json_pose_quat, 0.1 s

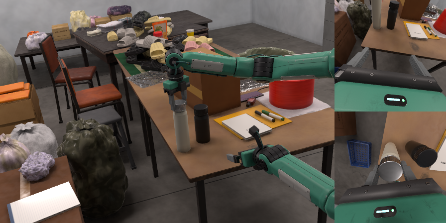R 599 -716 225, 0 -1 -100, -90 -43 0, 57. L 485 -328 167, 0 -92 -40, -100 0 0, 110. Camera 986 672 870, -21 -88 -42, -95 28 -11
{"right": {"position": [0.599, -0.716, 0.225], "rotation": [0.002, 0.845, -0.535, 0.002], "gripper": 0.057}, "left": {"position": [0.485, -0.328, 0.167], "rotation": [0.386, 0.593, -0.592, 0.386], "gripper": 0.110}}

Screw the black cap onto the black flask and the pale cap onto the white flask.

{"right": {"position": [0.598, -0.715, 0.217], "rotation": [0.002, 0.709, -0.705, 0.001], "gripper": 0.047}, "left": {"position": [0.485, -0.329, 0.167]}}
